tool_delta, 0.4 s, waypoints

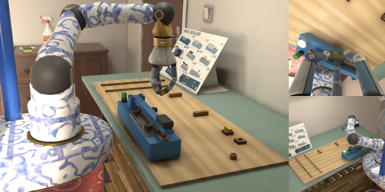R 65 322 1024, 1 100 0, 32 0 -95, 15, tips 0 -18 146, 11 6 146, -13 7 146. Base. Camera 470, 1 32 95, 100 -2 0

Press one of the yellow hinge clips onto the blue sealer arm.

R448450495500498501485t500507497i490495494m511494494 B500500500
